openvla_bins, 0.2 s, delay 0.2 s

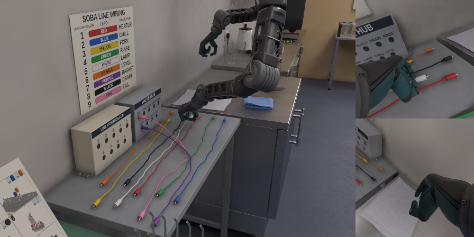R 177 -343 1880, 20 92 33, -95 11 28, 4, tips 17 33 106, 18 61 108, 6 43 74, -10 40 66. L 53 15 1657, 11 78 62, 94 13 -32, 0, tips 17 -37 105, 20 -53 107, 6 -44 64, -10 -42 56. Base. Camera 672, 0 -92 -39

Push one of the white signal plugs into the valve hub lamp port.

128 128 128 128 128 128 12 128 128 128 128 128 128 128 128 128 128 128 128 118 128 114 126 94 108 0 128 128 128 128 128 128 128 128 128 128 128 128 128 128 128
